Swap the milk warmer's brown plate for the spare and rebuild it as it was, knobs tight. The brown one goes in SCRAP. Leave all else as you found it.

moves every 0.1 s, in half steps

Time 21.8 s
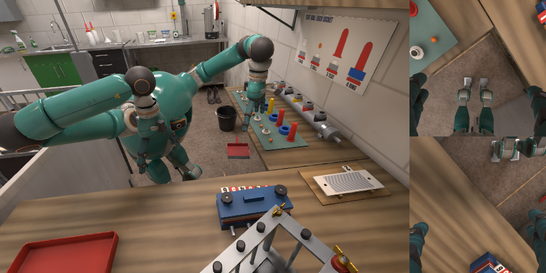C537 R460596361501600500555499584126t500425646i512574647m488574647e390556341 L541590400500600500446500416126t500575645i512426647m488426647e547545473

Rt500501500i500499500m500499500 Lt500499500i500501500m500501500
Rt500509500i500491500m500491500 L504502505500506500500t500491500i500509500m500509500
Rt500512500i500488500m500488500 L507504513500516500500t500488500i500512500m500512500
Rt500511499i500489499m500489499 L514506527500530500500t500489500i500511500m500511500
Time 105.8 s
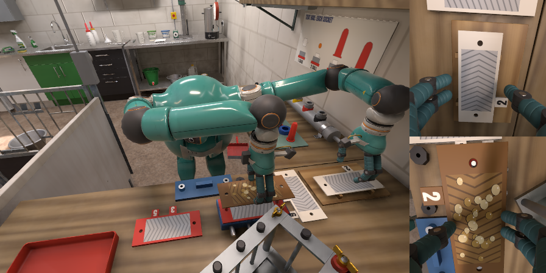C537 R529605333500600499512499401058t500463645i512538647m488538647e457560349 L610612353500600500488500599068t500543645i512458647m488458647e624566425

R451490493
R420498488
R393500486
R377500480
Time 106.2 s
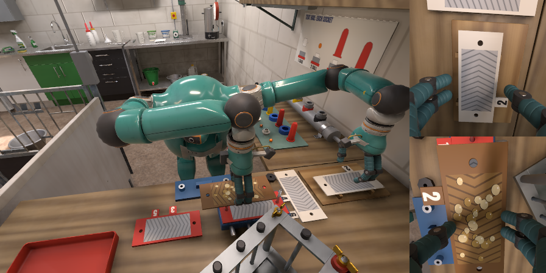C537 R513604331500600498512498401058t500463645i512538647m488538647e441560345 L610612352500600500488500599068t500543645i512458647m488458647e624566425

R372500476500500500500e377500497
R371500475
R372500474
R372500469
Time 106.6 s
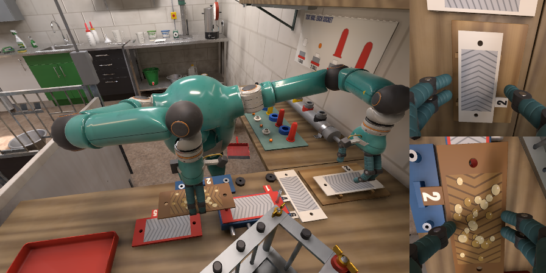C537 R485604325500600498512498401058t500463645i512538647m488538647e414561346 L610612353500600500488500599068t500543645i512458647m488458647e624566425

R375498467
R375498464e407508535
R374500462e416508538
R375500460e423510541
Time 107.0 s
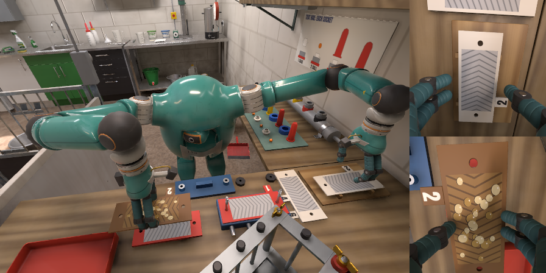C537 R457604317500600499512499401058t500463645i512538647m488538647e393564353 L610612352500600500488500599068t500543645i512458647m488458647e624566425

R377500456498500501500e433510541
R377500453e445508537
R379504452e456510532
R379516449e464512526
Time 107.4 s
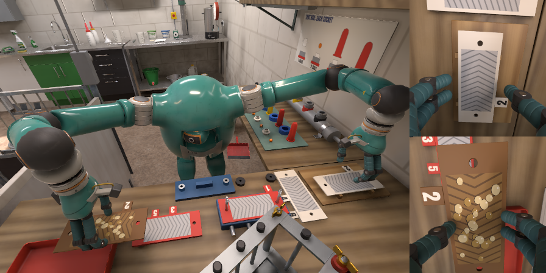C537 R430605307501600499512499401058t500463645i512538647m488538647e380566361 L610612353500600500488500599068t500543645i512458647m488458647e624566425

R380530446e471516521
R391540448e479518515
R407544456e487516507
R435536468
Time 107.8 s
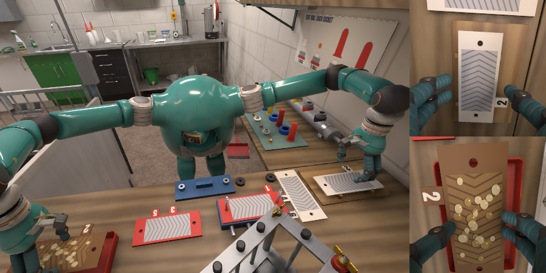C537 R408612298501600499512499401058t500463645i512538647m488538647e376570364 L610612352500600500488500599068t500543645i512458647m488458647e624566425

R460526479
R485512489
R496504498
hold
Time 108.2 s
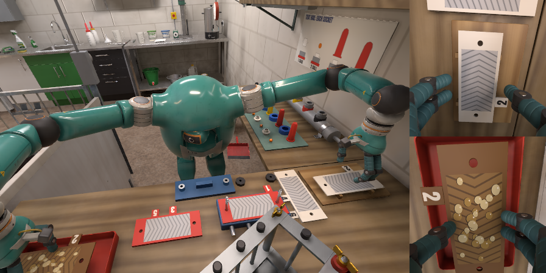C537 R401617294500600499512499401058t500463645i512538647m488538647e375571364 L610612352500600500488500599068t500543645i512458647m488458647e624566425

R501498502498502501500
hold
hold
R498508501499500498500 L503510500
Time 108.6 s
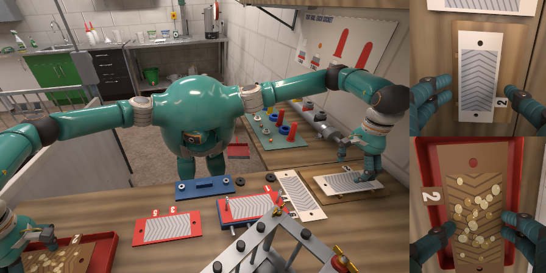C537 R401616294500600498511498401058t500463645i512538647m488538647e375571364 L610612352500600500488500599068t500543645i512458647m488458647e624566425

R497520502499502498500 L508520501
R498534501 L514532502497500500500
R500546500 L517542503
R500550500 L520548503
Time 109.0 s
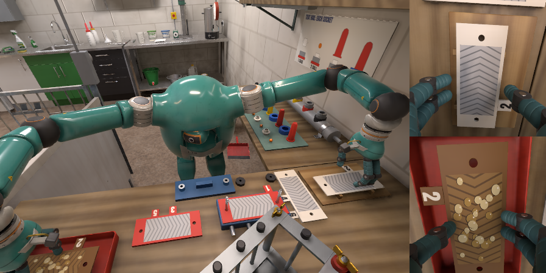C537 R400622294500600498510498401058t500463645i512538647m488538647e374573365 L612617353500600499488501599068t500543645i512458647m488458647e624567427

R500548500 L518548502
R500538500 L514536502
R500526500t500532490m500473494 L510524503499500498500t500496500i500504500m500504500
R500514500t500523494i500481496m500481496 L506514501t500492500i500506500m500506500
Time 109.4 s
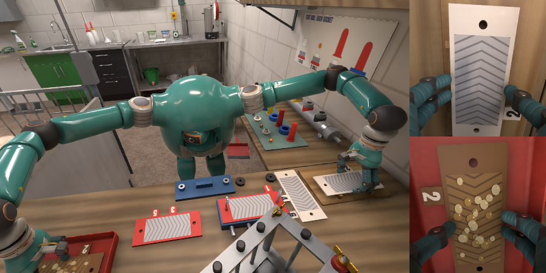C537 R400632294500600498510498401058t500463645i512538647m488538647e373576365 L616626353500600498489502599067t500543645i512459647m488459647e625568429

Rt500506499i500495499m500495499 Lt500491500i500506500m500506500
Rt500493501i500506500m500506500 Lt500479496i500516498m500516498
Rt500490501i500507500m500507500 Lt500468490i500526494m500526494
Rt500489501i500508500m500508500 Lt500466489i500527494m500527494
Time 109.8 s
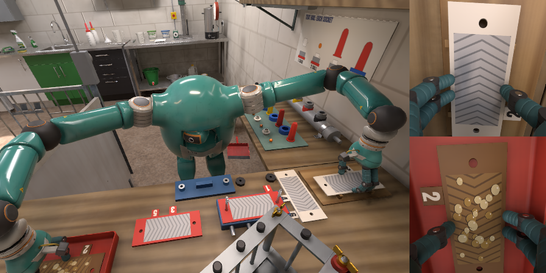C537 R400632294500600498510498401064t500460645i512542647m488542647e373576365 L616626353501600498488502599058t500538645i512462646m488462647e625568429

Rt500490500i500504500m500504500
Rt500493500i500501500m500501500
Rt500498500
Rt500502500
Rt500503500
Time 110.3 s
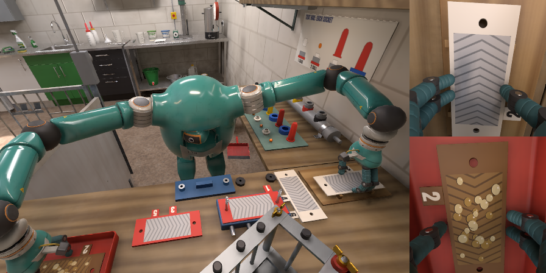C537 R400633294500600498510498401078t500450646i512545647m488545647e373576365 L616626353501600498488502599058t500538645i512462647m488462647e625568429

Rt500503500
hold
R502498499 L500504500
R502488499 L500494500
R502476499 L500478500
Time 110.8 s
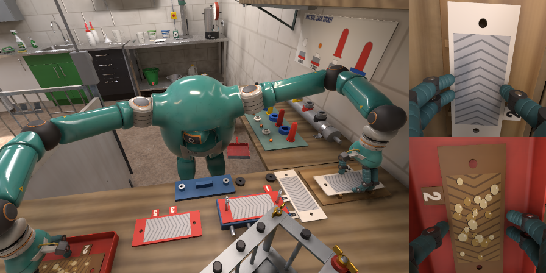C537 R400631294500600498510498401075t500453646i512545647m488545647e373576365 L616625353501600498488502599058t500537645i512462647m488462647e625568429

R500460500 L499454498
R498448501 L494436499
R498448501 L478430494
R504456502t500503500i500497500m500497500 L457430489
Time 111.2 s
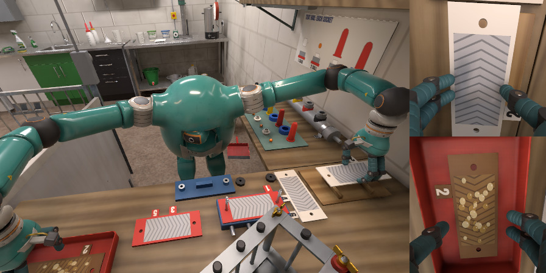C537 R400620294501600498510498401074t500454646i512545647m488545647e374573365 L613612352501600498488502599058t500537645i512462647m488462647e624567427

R520474508t500507500i500494500m500494500 L426438482e489482461
R542488517t500502500i500497500m500497500 L399452476e485478449
R568496530t500509499i500493499m500493499 L384472473e480480438
R592500539t500499500i500501500m500501500e510490493 L381492472e476482433
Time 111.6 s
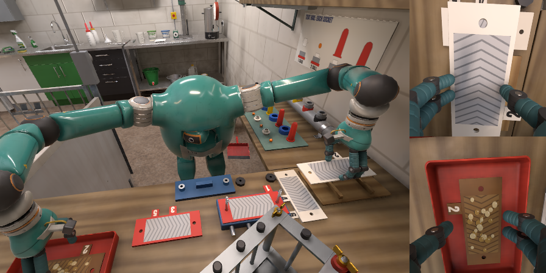C537 R412618299500600497510497401061t500461645i512539646m488539646e374572365 L591603347501600498488502599058t500537645i512462647m488462647e621563416

R609500545 L379500472e470482428
R614500549503498500500 L379504472e465484424
R615502550 L377508470e457486420
R617500549 L377508470e450484420
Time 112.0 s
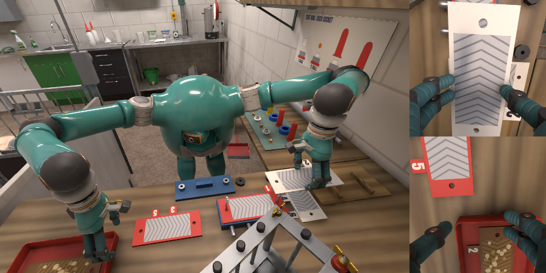C537 R434618308499600498511498401067t500457646i512542647m488542647e380570360 L567604341501600498488502599058t500537645i512462647m488462647e613559399

R614500549502500499500 L379508472e441484422
R614500549 L381506472e433488420
R606500544503500500500 L388506475e431490429
R592500539 L402506477e435492441
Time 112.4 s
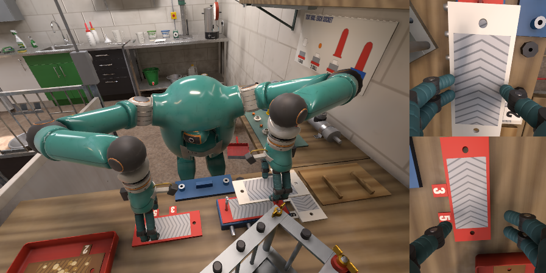C537 R461618320499600499511499401067t500457646i512542647m488542647e392569352 L538606335501600498488502599058t500537645i512462647m488462647e599556382

R567502531 L429506484e452494461
R541500520 L456502490
R519498509 L479500495
R506500501
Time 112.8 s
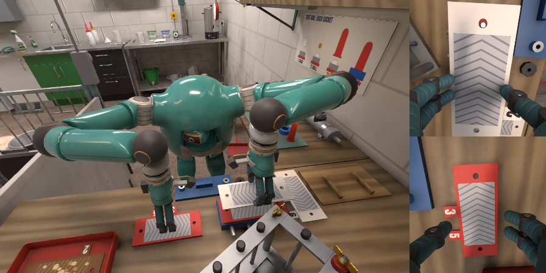C537 R469618323499600499511499401067t500457646i512542647m488542647e399568349 L530607333501600498488502599058t500537645i512462647m488462647e591555376

hold
hold
R494510499 L500506500501500502500
R492520499 L500516500504500502500
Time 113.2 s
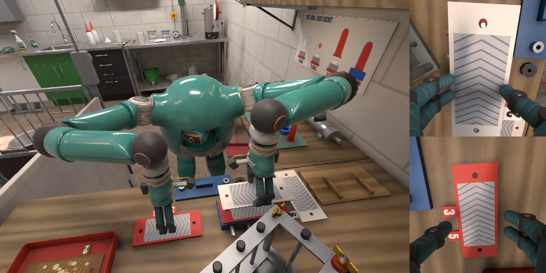C537 R468619323499600499511499401067t500457646i512542647m488542647e399569349 L530608333500600499488501599058t500537645i512462647m488462647e591555376

R486532498 L500526497510500500500
R482542496 L502534496513500501500
R481550494 L500540497
R482546496500498500500 L500544500
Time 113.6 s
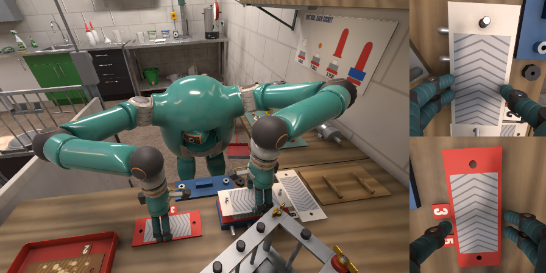C537 R464629322499600499511499401067t500457646i512542647m488542647e395573349 L530615332499600505488495599058t500538645i512462647m488462647e591559373

R486536498 L501542502
R489526498t500504500i500496500m500496500 L501538502496500498500
R494514499t500511500i500489500m500489500 L500528503492500499500
Rt500508499i500494499m500494499 L500518503487500499500t500467489e509494509
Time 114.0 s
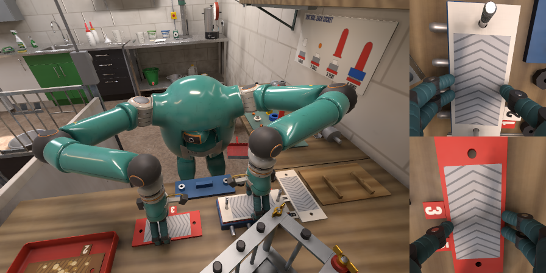C537 R463633322499600499512499401062t500459646i512539647m488539647e393576350 L530623333500600502488498599058t500537645i512462647m488462647e592563373

Rt500521496i500485498m500485498 L500508503t500476494i500519496m500519496e506492508
Rt500532490i500476494m500476494 Lt500493499i500505499m500505499
Rt500534489i500474494m500474494 L499502498500500500500t500506500i500495500m500495500
Lt500509501i500493500m500493500
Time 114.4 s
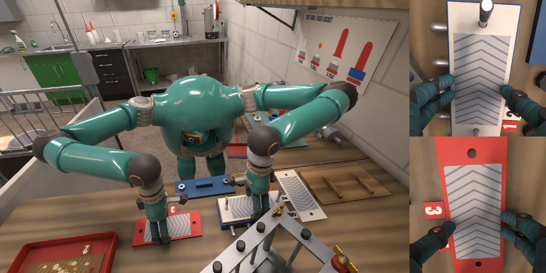C537 R463633322499600499512499401058t500462645i512537647m488537647e393576350 L530624333500600498488502599061t500539645i512461647m488461647e593562374

Lt500510500i500492500m500492500
Lt500508500i500495500
Lt500505500i500499500m500499500
L500500500t500501500
Lt500498500
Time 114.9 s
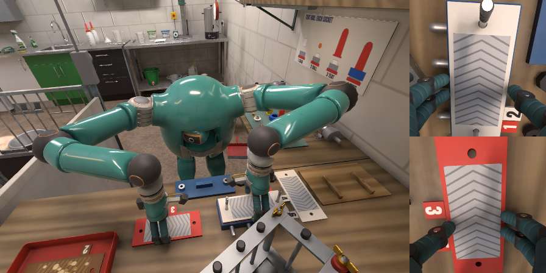C537 R463633322499600499512499401058t500462645i512537647m488537647e393576350 L530624333500600498488502599076t500548646i512455647m488455647e593562374

Lt500497500
hold
hold
R499492498 L500488497
R499474498500500500500 L500472497
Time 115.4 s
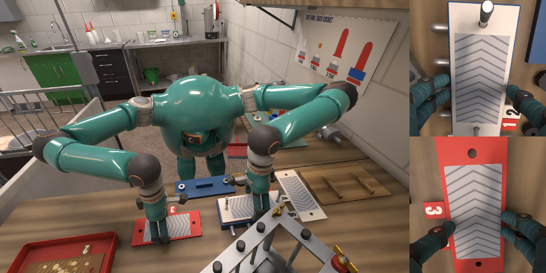C537 R462632322499600499512499401058t500462645i512537647m488537647e393576350 L530623333500600498488502599073t500546646i512455647m488455647e593561374

R500446500e504470505 L500454500
R501426502e506462505 L500442503
R501414502e507458507 L500438500
R504414502 L502440499t500498500i500502500m500502500
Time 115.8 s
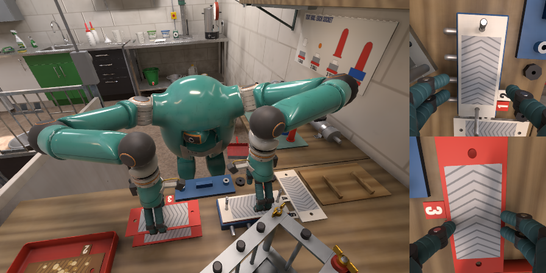C537 R463618322499600499512499401058t500462645i512538647m488538647e394568351 L530611333500600498488502599073t500546646i512455647m488455647e592557376

R520422503 L511452502500490500500t500494500i500505500m500505500
R545438507 L526468506500474500500t500498500i500502500m500502500
R581462513 L553486511500448500500t500491499i500507499m500507499
R609484518 L577496518502422499500t500501500i500499500m500499500e548494547
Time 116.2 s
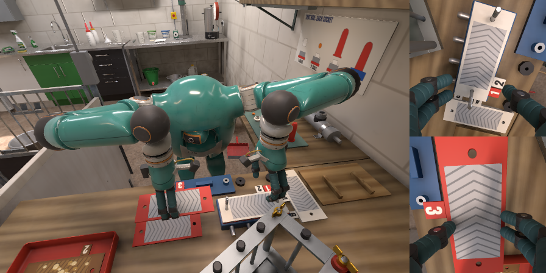C537 R475604324499600499512499401058t500462645i512538647m488538647e404562349 L538604335501600498461502592061t500539645i512461646m488461646e595554380

R627500519 L594500521502406499500e557498558
R633506520 L600500522500400500500e557500565
R632510523 L601502524500398500500e554504567
R631510521 L600504522502400499500
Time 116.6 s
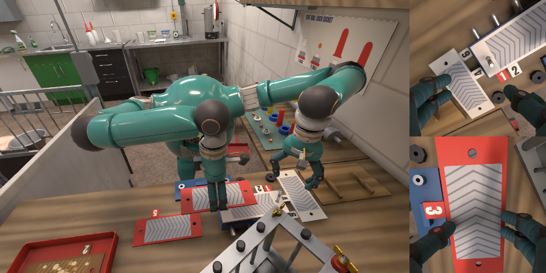C537 R504605329499600499512499401058t500462645i512538647m488538647e429561344 L560604340501600499408501540068t500543646i512458647m488458647e608554394

R626514520500500497500 L591516521502410499500
R613512517 L576530517500422500500
R581508513 L548544512500448500500
R549504509 L525548507500474500500
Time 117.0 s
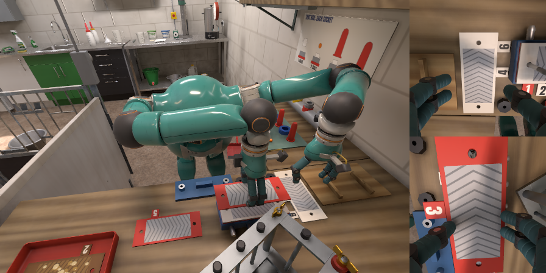C537 R525608332499600499512499401058t500462645i512538647m488538647e452562347 L574610343500600500400500494068t500543646i512458647m488458647e615558404

R522502504 L508542501500490500500
L500530500
L500516500
hold
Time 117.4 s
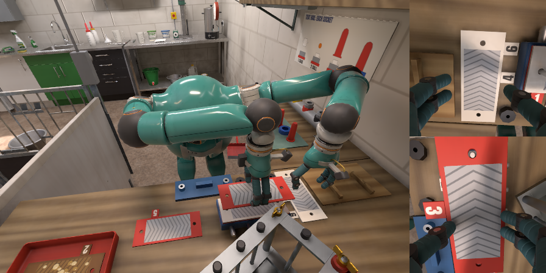C537 R527608333500600499512499401058t500462645i512538647m488538647e455562347 L575617343500600500401500489068t500543646i512458647m488458647e617561405

hold
hold
R500506500 L498510504
R500514500503500500500 L495520511
R500524497508500501500 L496532518e503500508
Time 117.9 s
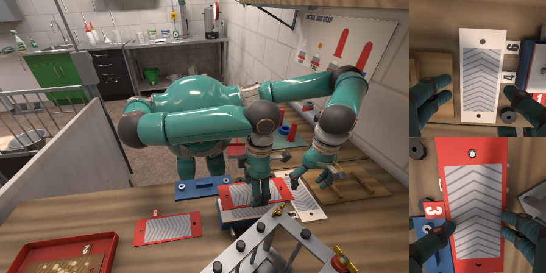C537 R527610333500600500512500401058t500462645i512538647m488538647e455563347 L574619344500600500401500489068t500543646i512458647m488458647e617561405

R502532496511500502500 L495542524500500497500
R500538497508500501500 L495548524
R500542500 L495548524
R500540500499500498500 L494536519
